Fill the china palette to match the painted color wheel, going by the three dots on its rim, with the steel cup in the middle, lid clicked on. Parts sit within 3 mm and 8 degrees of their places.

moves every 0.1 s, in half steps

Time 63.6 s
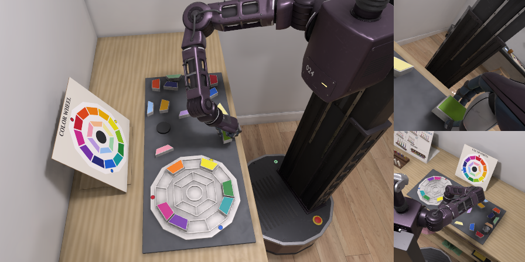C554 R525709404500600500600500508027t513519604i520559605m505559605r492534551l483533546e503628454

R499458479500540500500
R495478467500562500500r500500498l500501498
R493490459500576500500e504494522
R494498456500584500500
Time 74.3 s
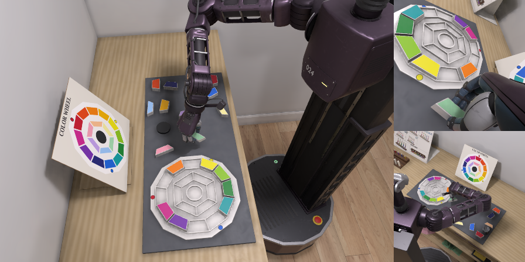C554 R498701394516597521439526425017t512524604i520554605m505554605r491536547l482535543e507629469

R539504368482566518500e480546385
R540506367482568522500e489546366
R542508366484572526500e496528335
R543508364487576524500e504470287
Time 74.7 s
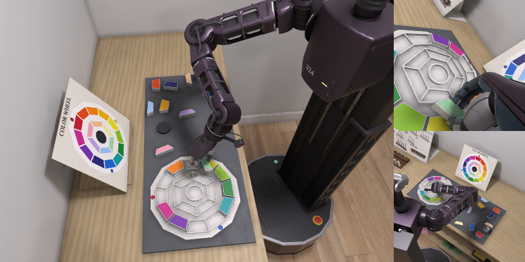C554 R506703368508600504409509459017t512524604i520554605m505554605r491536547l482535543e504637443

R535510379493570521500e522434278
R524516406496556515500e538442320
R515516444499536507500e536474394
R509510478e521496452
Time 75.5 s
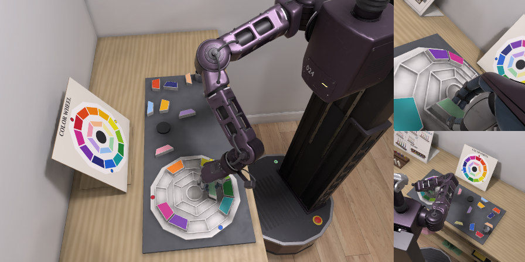C554 R510706351500600500400500492017t512524604i520554605m505554605r491536547l482535543e510628407

hold
R501504502
R499510503500498500500e501498497
R498512501e502494495
R500510500e503494492
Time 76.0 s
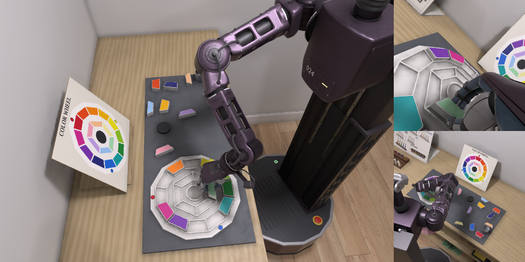C554 R510707352500600500400500491017t512524604i520554605m505554605r491536547l482535543e511627407

R502512499e504500494
R502512499e504500494
R502512499
R503512501
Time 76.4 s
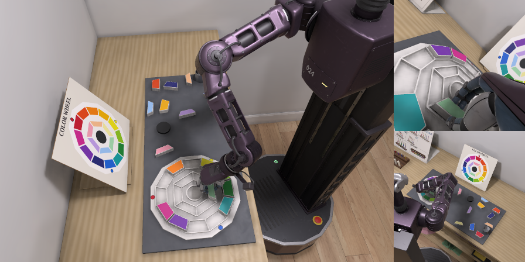C554 R509710352500600500400500491017t512524604i520554605m505554605r491536547l482535543e511628405

R503510501
hold
hold
R500502500t502510498i499495499m500495499
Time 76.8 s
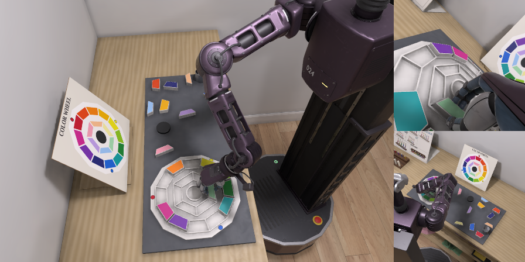C554 R510711352500600500400500491017t512524604i520554605m505554605r491536547l482535543e512629405

Rt501504499i499498499m500498499
Rt500499500i500501500m500501500
R502500499t500498500i500503500m500503500
R502486499t500496500i501505500m500505500
R499470503t500493500i500508500m500508500r500498502l500499503
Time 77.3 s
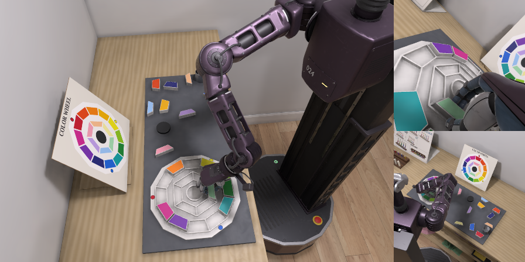C554 R509711352500600500400501491022t512522604i520557605m506556605r491536547l482535543e511628405

R485462525t500494500i500506500r500499502
R470468552r500498505l501498505
R450480584r500500504l500500503e463464575
R438492603500502500500r500499503e464468591
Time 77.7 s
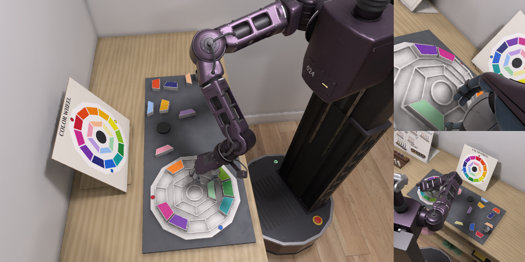C554 R504705360500600500400500491034t512516604i520562605m506563605r491534552l482533547e506622414

R434498612r500500502l500500501e468476604
R432498613500504500500r500500502l500500501e475482610
R432498613r500500502e483478608
R432500613l501500501e492494622
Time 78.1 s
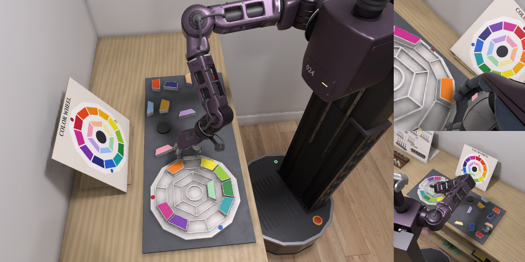C554 R490705382500600500400500493035t512516604i520562605m506563605r491534554l481534548e501618435

R434500612500502500500r500500501e503516636
R430498613500504500500r500500501e517532645
R430498613e527528635
R432500613501504502500l500499501e532518613
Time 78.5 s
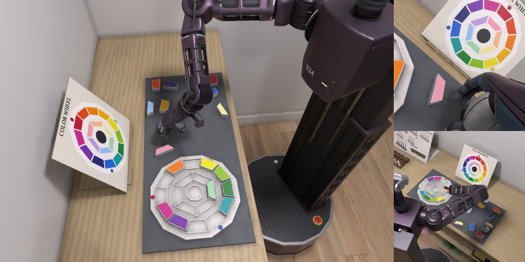C554 R476705404501600500400501494035t512516604i520562605m506563605r491534555l482534549e503622461

R432498613e532498594
R431498611e532494580
R430498613500502500500e536502574
R433502610e530502557
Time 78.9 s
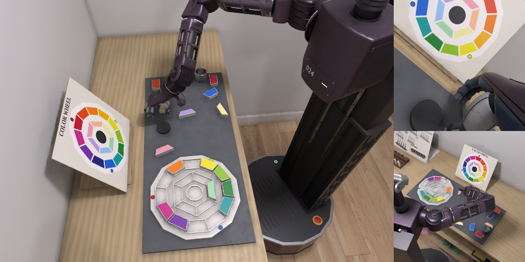C554 R462705426501600500400501496035t512516604i520562605m506563605r491534555l482533550e509622478

R446514590501502502500
R462528565501502502500
R481524534
hold
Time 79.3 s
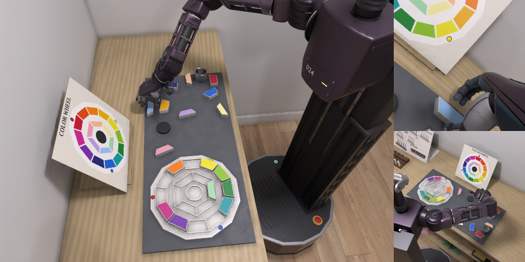C554 R454708439500600500400500497035t512516604i520562605m506563605r491534555l482533550e512623482

R500500500
hold
hold
R502518499
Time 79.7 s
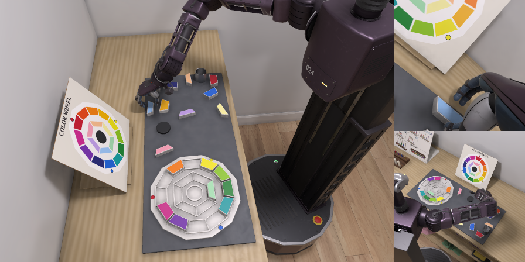C554 R454709440500600500400500497035t512516604i520562605m506563605r491534555l482533550e512624482

R500534500
R500530500
hold
hold
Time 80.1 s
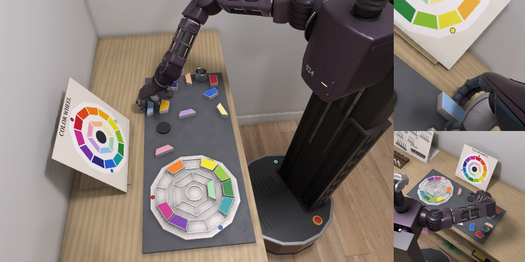C554 R453714440500600500400500497035t512516604i520562605m506563605r491534555l482533550e511626480

hold
hold
Rt500505500i500495500m500495500
Rt500511500i500489500m500489500
Ri500489500m500489500
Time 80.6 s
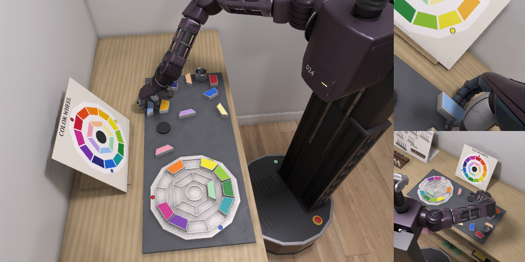C554 R453714440500600500400500497022t512522604i520556605m506556605r491534555l482533550e511626480

Rt500506500i500495500m500495500
Rt501503499i499500499m500500499r500500499
Rt501509497i499498498m499498498r500500497l501500498
Rt502512496i499495498m499496497
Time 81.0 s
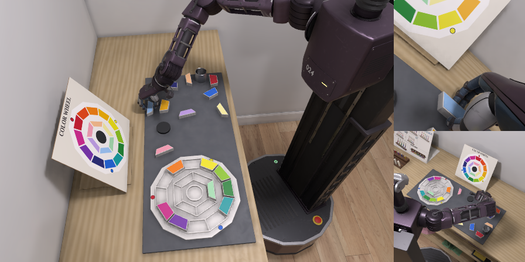C554 R453714440500600500400500497019t512524604i520555605m505555605r491534555l482533550e511626480

Rt501510497
R501492497t501510498i499493499m500494499r500500498l501500498
R501468497m500494499r500500498
R504444494499498498500r500500498l500500498
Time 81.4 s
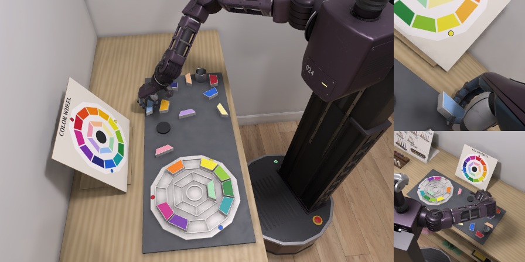C554 R453710440500600500400500497017t512524604i519554605m505554605r492534552l483533547e511625481

R517440470502484490500t501512497m500494498r500500498l500500498
R530452439503464479500
R544470403507442472500r500500498l500501498
R554484381508430472500e473486449
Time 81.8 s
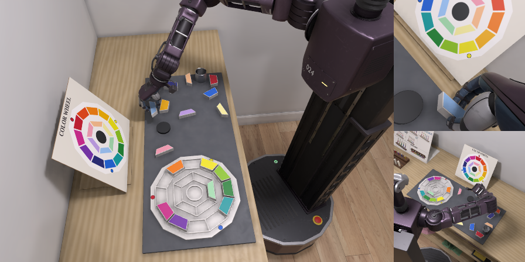C554 R460702427513599505405514471017t512524604i519554605m505554605r492534549l482533545e510619480

R560490367511422472500e466498430
R566494364511420477500t500512496r500501498l500501499
R567494363510418484500
R570494364507418492500
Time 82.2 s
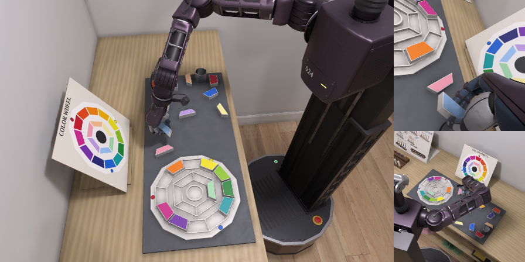C554 R470701405520596519430528434017t512524604i519554605m505554605r492534548l482534544e504618465

R570498369503420496500e480502403
R572500368499420498500e485508400
R568498370498422501500r500501499l500501499
R569502371498420501500
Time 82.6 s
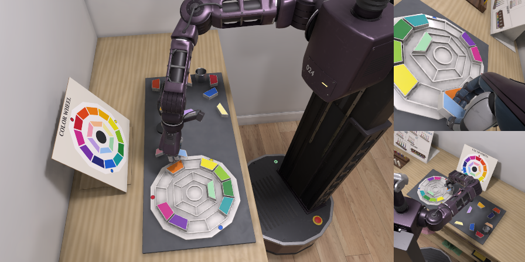C554 R485701377506595529480530407017t512524604i519554605m505554605r492535547l482535543e501620446

R569500371489420501500
R570504373478420500500
R568504374471420494500
R564508378470422492500
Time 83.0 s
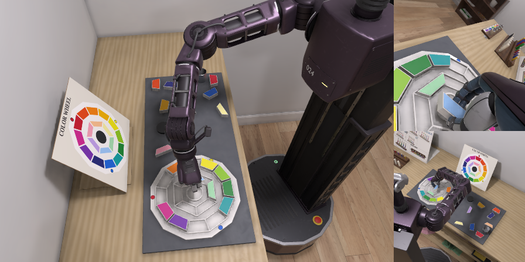C554 R497702353496599516532516407017t512524604i519554605m505554605r492535547l482535542e503629429

R552520402471436490500e538566422
R539530428472454489500
R521524461480476492500
hold
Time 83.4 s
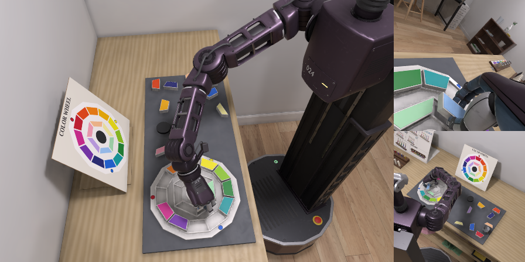C554 R504706339500600500556500417017t512524604i519554605m505554605r492535547l482535542e510641416

R502500499498498501500
R501500502
hold
hold
R502500499
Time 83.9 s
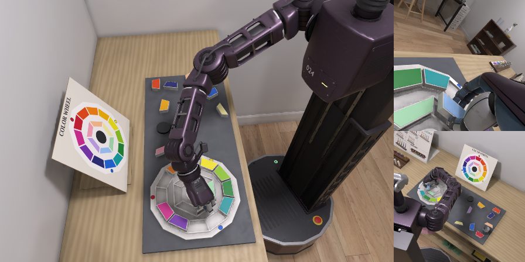C554 R504707340500600500557500418017t512524604i519554605m505554605r492535547l481535542e511641416

R502506499500502500500
R503510501500504500500
R503512501
R503512501
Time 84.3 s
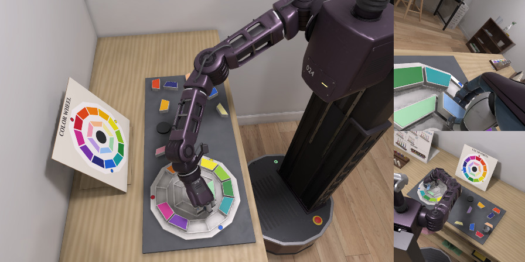C554 R504708340500600500556500417017t512524604i519554605m505554605r492535547l481535542e511642416

R504512498
R504512498
R502512499
R502512499
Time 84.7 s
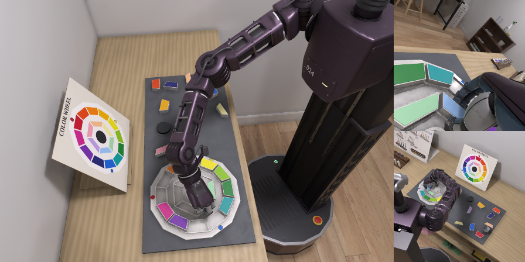C554 R504711340500600500556500417017t512524604i519554605m505554605r492535547l481535542e512644415

hold
hold
hold
R501504502t501507498i500497499m500497499
Rt500501500i500499500m500499500
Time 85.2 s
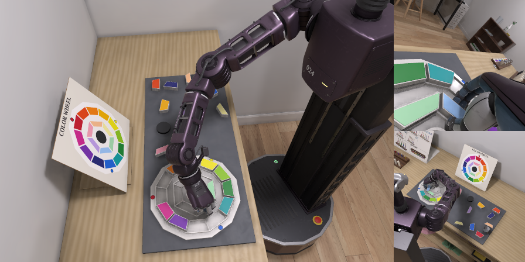C554 R504712340500600500556500417017t512524604i519554605m505554605r492535547l482535542e512644414

Rt500498500i500502500m500502500
R502500499t500496500i500504500m500504500
R502486499t500491500i500511500m500511501r500500501l500500501
R500468504t501488500i500516500m500516501r500499505l500499503
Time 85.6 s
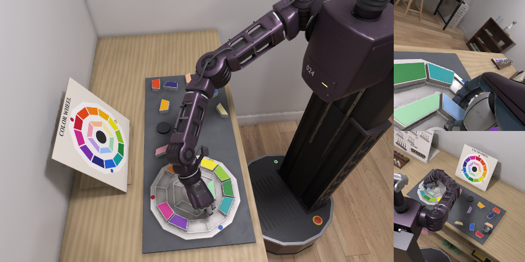C554 R504712340500600500556500417023t511521604i519556605m505556604r492535547l481535542e512644415

R492460530500504500500t501491500i500511500m500511500r500499504l501498505
R488464563500510500500i500505500m500505500l500499503e462470578
R479478599500516500500r500498503l501499504e462472609
R474490621500520500500i500499500r500498503l500499503e470476627
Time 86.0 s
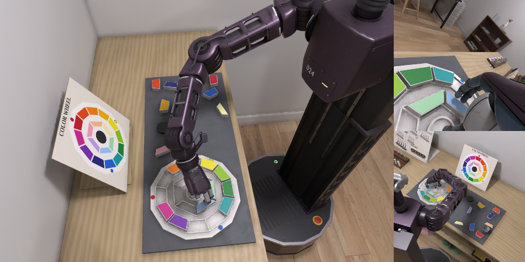C554 R501705350500600500551500414045t512511604i520569605m505569605r492534551l482534547e506639428

R471498634500522500500e483482635
R471500634499522498500e496486631
R473500633502522499500r500501501e507484625
R471500634502522499500e519486622
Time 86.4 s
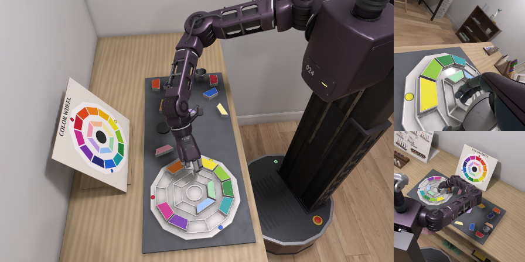C554 R496705373500600499539499408045t512510604i520568605m505568605r492533554l482533549e504635454

R471500634502520499500l501500501e527486616
R469500635500520500500r500501501e533484611
R471500634500522500500
R470498632500522500500
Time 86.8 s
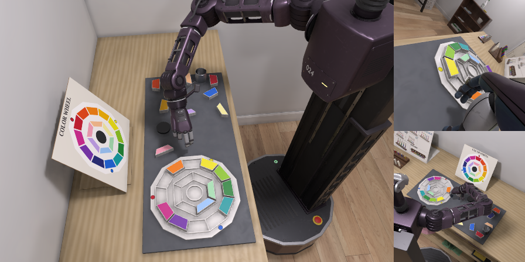C554 R489705402499600499524500403045t512510604i520568605m505568605r492534555l482533550e510632476

R470498632502522499500
R469500635502522499500
R471500634502522499500
R470500632500522500500e546480558
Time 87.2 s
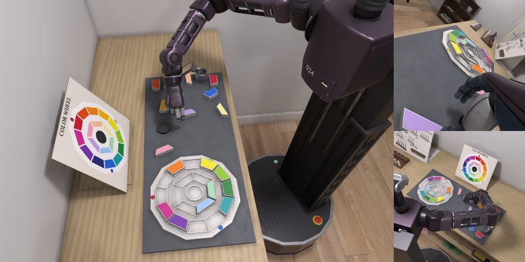C554 R483705428500600500509500400045t512510604i520568605m505568605r492534555l483533550e520630492

R469500630500522500500
R470500632500522500500
R470500632502522499500
R471502629502520499500
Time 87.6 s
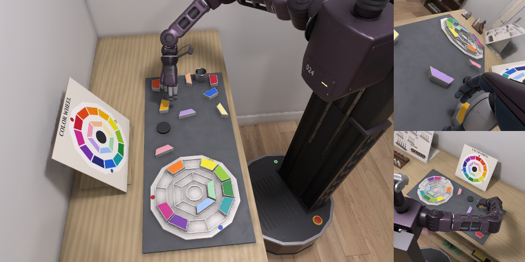C554 R476705454500600499494499400045t512510604i520568605m505568605r492534555l483533550e527627500

R475514605502518499500
R484528577500512500500
R492524539
R497512512501502502500
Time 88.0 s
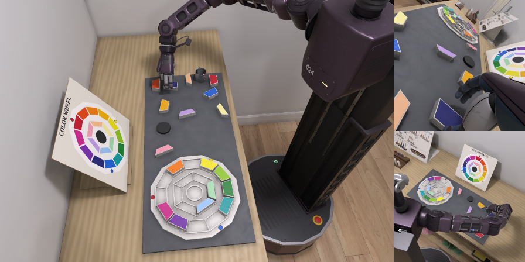C554 R473708470500600499486499401045t512510604i520568605m505568605r492534555l483533550e528629500

hold
hold
hold
R502518499502502499500
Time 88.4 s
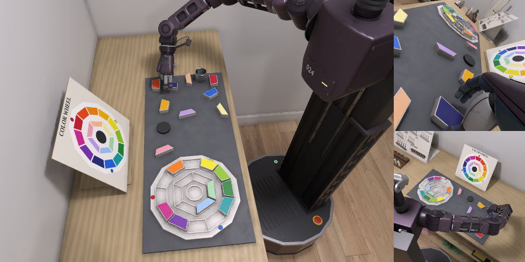C554 R472709470500600500485500401045t512510604i520568605m505568605r492534555l483533550e528629500

R502532499502504499500
R502530499
hold
hold
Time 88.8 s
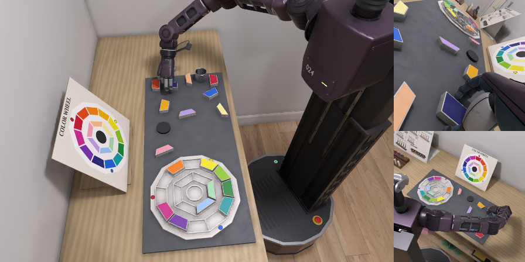C554 R472714470500600500484500401045t512510604i520568605m505568605r492534555l483533550e528632499

hold
hold
Rt500507500i500494500m500494500
Rt500513500i500488500m500488500
Ri500488500m500488500
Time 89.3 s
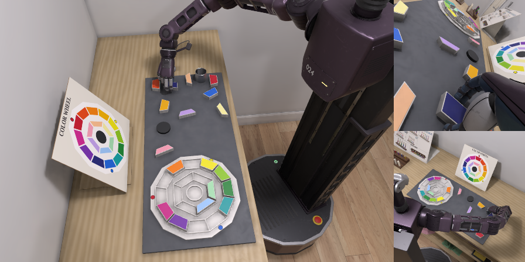C554 R472714470500600500484500401040t512513604i520565605m505566605r492534555l483533550e528632499

Rt500502500i500499500m500499500
Rt501505499i500499499m500499499r500500499l500500499
Rt501511498i500497499m500497498r500500497l500500498
Rt501512497i500495499m500495498
R501498497t501512497i499493499m500493498l501500498
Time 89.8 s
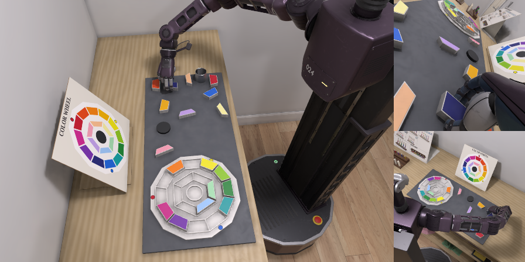C554 R472714470500600500484500401028t513520604i520560605m506560605r492534553l482533549e528632499

R501492497t501512497i499492498r500500498l501500498
R501468497r500500498
R504446494r500500498l500500498
R509442467498498501500i499493499r499500498l500500498
